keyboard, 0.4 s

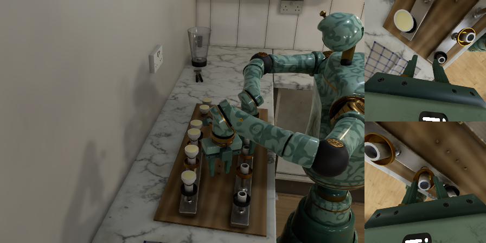R 230 781 1128, 0 100 0, -61 0 79, 40. L 105 705 899, -3 99 10, 96 0 26, 40. Base. Camera 1821, -1 51 86, 100 1 0

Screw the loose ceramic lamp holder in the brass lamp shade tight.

R> f1 w1 q41 x15
